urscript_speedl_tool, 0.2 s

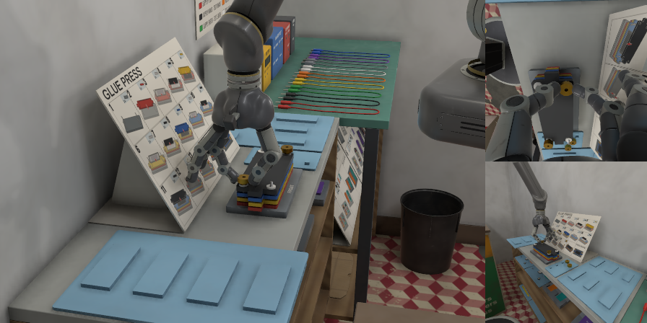R -2 538 1197, 0 100 0, -95 -1 32, 18, tips 0 -21 175, 30 95 176, 0 20 177, -30 101 173. Base. Camera 616, 0 39 92, 100 1 0

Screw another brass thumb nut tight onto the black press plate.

speedl(in_tool([0.005, -0.001, 0.000, 0.01, 0.00, 2.08]), a=5)
rq_move(250)
set_thumb([0.000, 0.000, 0.000])
set_index([0.000, 0.000, 0.000])
set_middle([0.000, 0.000, 0.000])
set_ring([0.000, -0.028, 0.015])
set_base([0.000, 0.000, 0.00])
